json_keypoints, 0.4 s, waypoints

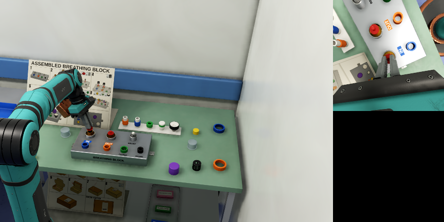R 535 -163 904, -16 -28 -95, -87 50 0, 9. Base. Camera -713 -251 1845, 80 -17 -57, -16 -98 5
{"arm": {"points": [553.5, -129.4, 1017.5, 547.1, -170.1, 903.9, 522.1, -155.8, 903.8]}, "base": [0.0, 0.0, 0.000]}

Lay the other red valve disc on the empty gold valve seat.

{"arm": {"points": [553.9, -129.7, 1012.8, 546.4, -169.8, 899.2, 523.7, -156.9, 899.2]}, "base": [0.0, -0.1, 0.000]}
